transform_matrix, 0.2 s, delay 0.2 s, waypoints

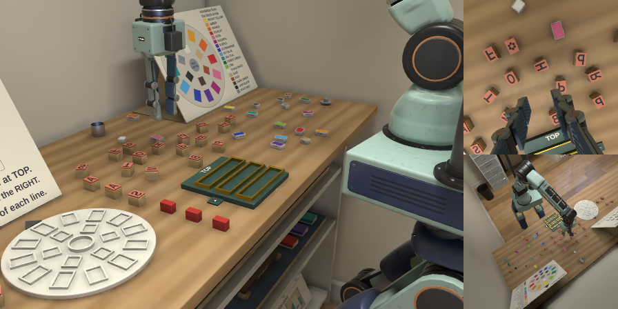R 524 192 121, -1 0 -100, 5 -100 0, 33. Base. Camera -229 817 435, 61 -69 -40, -75 -66 0
matrix: 0.999 0.053 -0.006 0.524 0.053 -0.999 0.004 0.192 -0.005 -0.004 -1.000 0.121; gripper: 0.033
base: 0.000 0.000 0.000

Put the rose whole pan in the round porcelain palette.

matrix: 1.000 0.000 0.001 0.599 0.000 -1.000 0.000 0.149 0.001 0.000 -1.000 0.077
